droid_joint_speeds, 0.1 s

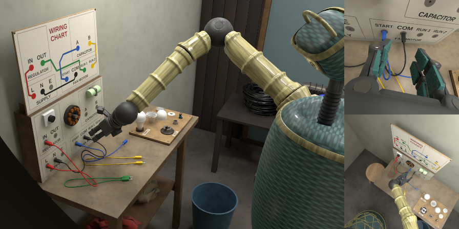R joints 120 14 47 101 62 57 109, 877 9 129, 71 -12 -69, -15 -99 1, 50. Torso joints 570. Camera 15 937 907, 43 -77 -48, -86 -51 5

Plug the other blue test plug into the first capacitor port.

[0.01, -0.18, -0.09, -0.11, 0.39, 0.81, 0.79, 0.55, 0.001]
